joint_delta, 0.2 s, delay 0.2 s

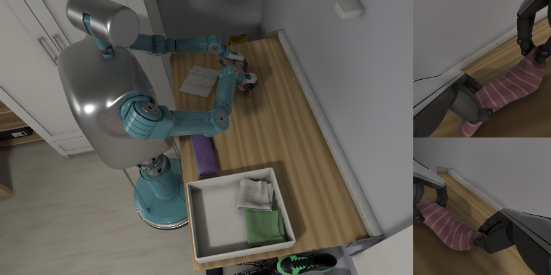R joints 53 4 -62 66 9 -64 75, 593 4 847, 8 20 -98, 98 -21 4, 1, tips 16 41 123, 22 56 125, 4 58 125. L joints 50 17 -46 57 40 -45 16, 628 144 816, -1 -17 -98, -98 20 -2, 32, tips 15 -23 124, 21 -71 125, 4 -70 125. Torso joints 350. Base. Camera 49 -811 1915, 18 52 -84, 88 -47 -11

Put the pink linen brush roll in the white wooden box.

R500500500500500500500499t502517493i499489496m500494497 L500499500498500502499505t500503500i500498500m500497500 B500500500
